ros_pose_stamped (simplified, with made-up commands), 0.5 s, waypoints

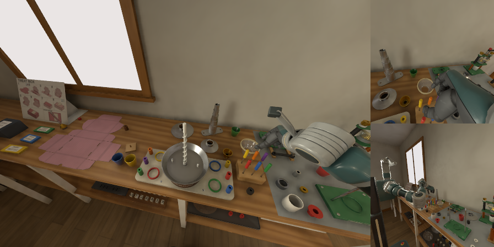R 509 -199 237, 26 34 -90, 84 -54 4, 30, tips 15 16 124, 15 78 125, 6 43 74, -10 40 66, -22 39 60. Base. Camera 134 15 606, 73 18 -66, 23 -97 0
pose: {position: {x: 0.5086, y: -0.1991, z: 0.2367}, orientation: {x: -0.854, y: -0.471, z: -0.202, w: 0.089}}
gripper: {position: 0.0304}
thumb: {thumb_x: 0.0149, thumb_y: 0.0156, thumb_z: 0.1241}
index: {index_x: 0.0151, index_y: 0.0785, index_z: 0.1254}
middle: {middle_x: 0.0064, middle_y: 0.0435, middle_z: 0.0744}
ring: {ring_x: -0.0098, ring_y: 0.0404, ring_z: 0.0658}
little: {little_x: -0.0215, little_y: 0.0389, little_z: 0.0596}
base: {forward: 0.0000, left: 0.0000, turn_left: 0.000}

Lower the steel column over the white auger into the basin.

pose: {position: {x: 0.6260, y: -0.0986, z: 0.1870}, orientation: {x: -0.907, y: -0.215, z: -0.360, w: 0.042}}
gripper: {position: 0.0431}
thumb: {thumb_x: 0.0149, thumb_y: 0.0070, thumb_z: 0.1241}
index: {index_x: 0.0151, index_y: 0.0868, index_z: 0.1254}
middle: {middle_x: 0.0064, middle_y: 0.0435, middle_z: 0.0745}
ring: {ring_x: -0.0099, ring_y: 0.0399, ring_z: 0.0650}
little: {little_x: -0.0213, little_y: 0.0388, little_z: 0.0597}
base: {forward: 0.0000, left: 0.0001, turn_left: 0.000}
